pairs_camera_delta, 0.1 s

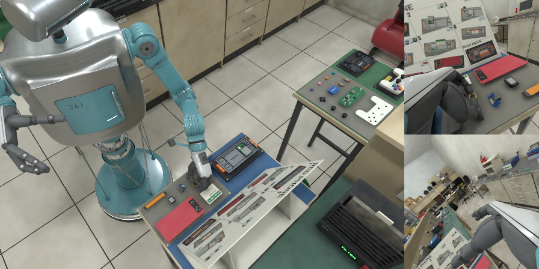R -332 16 618, 97 19 12, -13 90 -41, 96, tips 15 -12 123, 21 106 124, 4 106 125. L -26 184 1008, -28 78 56, -65 -59 48, 5, tips 18 -31 107, 18 -59 108, 6 -44 74. Base. Camera 930, -2 -59 -81

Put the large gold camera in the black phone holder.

L: position x=+0 y=-1 z=-1 grip=-5 thumb thumb_x=+0 thumb_y=-4 thumb_z=-3 index index_x=+1 index_y=+4 index_z=-2 middle middle_x=+0 middle_y=+0 middle_z=-3
